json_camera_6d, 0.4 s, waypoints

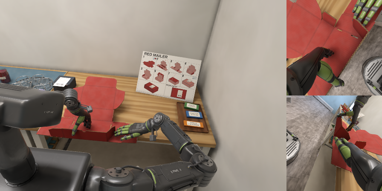R -56 250 988, -21 78 59, -95 -29 5, 29, tips 55 104 74, 27 143 96, 5 153 102, -18 144 97, -39 120 88. L -326 182 972, -24 94 25, -37 14 -92, 96, tips 16 11 122, 21 -106 124, 4 -107 125, -13 -107 122, -28 -103 103. Base. Camera 1587, 7 -82 -57
{"right": {"position": [-0.056, 0.250, 0.988], "rotation": [-0.214, 0.548, -0.809, -0.955, -0.292, 0.055], "gripper": 0.029, "thumb": [0.055, 0.104, 0.074], "index": [0.027, 0.143, 0.096], "middle": [0.005, 0.153, 0.102], "ring": [-0.018, 0.144, 0.097], "little": [-0.039, 0.120, 0.088]}, "left": {"position": [-0.326, 0.182, 0.972], "rotation": [0.896, 0.312, -0.316, -0.373, 0.144, -0.917], "gripper": 0.096, "thumb": [0.016, 0.011, 0.122], "index": [0.021, -0.106, 0.124], "middle": [0.004, -0.107, 0.125], "ring": [-0.013, -0.107, 0.122], "little": [-0.028, -0.103, 0.103]}, "base": [0.000, 0.000, 0.000]}

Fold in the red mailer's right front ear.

{"right": {"position": [-0.107, 0.221, 1.025], "rotation": [0.021, 0.572, -0.820, -0.978, -0.158, -0.135], "gripper": 0.029, "thumb": [0.055, 0.104, 0.074], "index": [0.027, 0.143, 0.096], "middle": [0.003, 0.154, 0.101], "ring": [-0.018, 0.145, 0.097], "little": [-0.040, 0.123, 0.085]}, "left": {"position": [-0.328, 0.191, 0.977], "rotation": [0.894, 0.310, -0.324, -0.372, 0.111, -0.922], "gripper": 0.096, "thumb": [0.015, 0.008, 0.123], "index": [0.021, -0.106, 0.124], "middle": [0.006, -0.123, 0.121], "ring": [-0.013, -0.106, 0.122], "little": [-0.028, -0.104, 0.102]}, "base": [0.000, 0.000, 0.000]}
